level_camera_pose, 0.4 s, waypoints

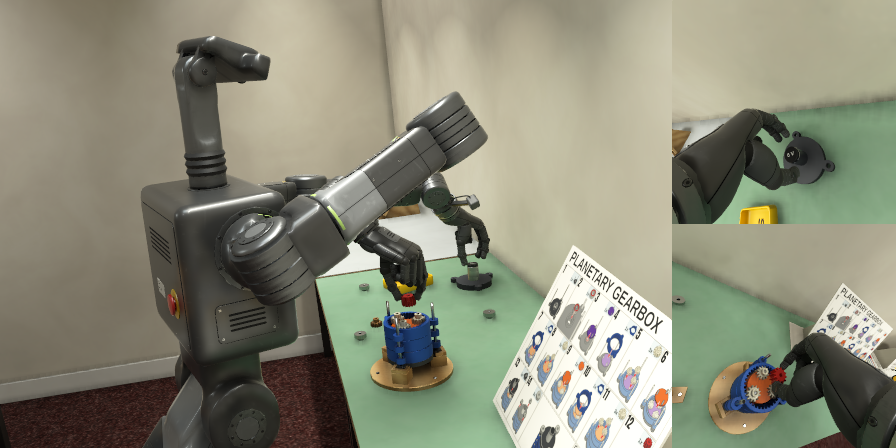R 77 466 1254, 4 100 -1, 94 -4 -33, 11, tips 15 29 124, 15 66 125, 7 44 67, -10 41 59, -21 41 54. L 276 554 1697, 0 100 0, -75 0 -66, 48, tips 15 -15 124, 24 -78 125, 6 -79 125, -10 -41 66, -22 -39 59. Base. Camera 628, -3 24 97, 99 12 0
R519616563504600499594496467011t500500500i500500500m500500500r500500500l500500500 L569639674500600500425500434048t500500500i500500500m500500500r500500500l500500500 B500500500

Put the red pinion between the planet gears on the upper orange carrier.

R517620565503600499594497467000t501506499i501494499r500499501 Lr500500499
